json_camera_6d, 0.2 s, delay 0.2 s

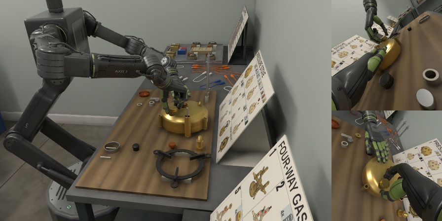R 26 -10 1083, 5 88 46, 67 -37 64, 40, tips 15 19 124, 24 74 125, 6 74 125, -10 40 66, -22 39 60. L 41 -24 1277, 14 99 7, -15 -4 99, 30, tips 55 -104 74, 27 -143 96, 4 -154 101, -18 -145 97, -40 -123 85. Base. Camera 601, -5 -88 -46
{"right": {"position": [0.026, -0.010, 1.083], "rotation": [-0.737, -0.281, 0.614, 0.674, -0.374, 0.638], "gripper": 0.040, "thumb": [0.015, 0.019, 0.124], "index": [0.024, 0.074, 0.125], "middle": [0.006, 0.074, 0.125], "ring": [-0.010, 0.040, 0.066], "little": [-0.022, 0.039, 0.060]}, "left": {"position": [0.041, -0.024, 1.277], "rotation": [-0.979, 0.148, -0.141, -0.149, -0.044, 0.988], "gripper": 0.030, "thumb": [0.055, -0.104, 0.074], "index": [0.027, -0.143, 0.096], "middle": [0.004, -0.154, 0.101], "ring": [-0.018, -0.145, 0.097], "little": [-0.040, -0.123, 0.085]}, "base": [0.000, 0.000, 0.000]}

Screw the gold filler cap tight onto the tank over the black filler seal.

{"right": {"position": [0.027, -0.011, 1.084], "rotation": [-0.836, -0.215, 0.505, 0.546, -0.422, 0.724], "gripper": 0.040, "thumb": [0.015, 0.019, 0.124], "index": [0.024, 0.073, 0.125], "middle": [0.006, 0.074, 0.125], "ring": [-0.010, 0.040, 0.066], "little": [-0.021, 0.039, 0.060]}, "left": {"position": [0.040, -0.011, 1.288], "rotation": [-0.981, 0.132, -0.143, -0.159, -0.120, 0.980], "gripper": 0.015, "thumb": [0.055, -0.104, 0.074], "index": [0.027, -0.142, 0.099], "middle": [0.004, -0.125, 0.123], "ring": [-0.017, -0.144, 0.099], "little": [-0.040, -0.123, 0.085]}, "base": [0.000, 0.000, 0.000]}
